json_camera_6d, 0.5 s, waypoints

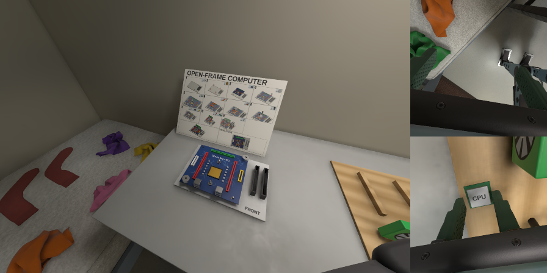R 599 309 261, 0 75 66, 24 -64 73, 38. L -491 219 263, 0 76 65, 99 -11 13, 110. Base. Camera 441, 0 -75 -66
{"right": {"position": [0.599, 0.309, 0.261], "rotation": [-0.972, -0.159, 0.176, 0.237, -0.638, 0.733], "gripper": 0.038}, "left": {"position": [-0.491, 0.219, 0.263], "rotation": [-0.170, -0.644, 0.746, 0.985, -0.115, 0.126], "gripper": 0.110}, "base": [0.000, 0.000, 0.000]}

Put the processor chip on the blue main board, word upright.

{"right": {"position": [0.599, 0.318, 0.269], "rotation": [-0.972, -0.159, 0.176, 0.237, -0.639, 0.732], "gripper": 0.038}, "left": {"position": [-0.491, 0.219, 0.263], "rotation": [-0.171, -0.644, 0.746, 0.985, -0.115, 0.126], "gripper": 0.110}, "base": [0.000, 0.000, 0.000]}
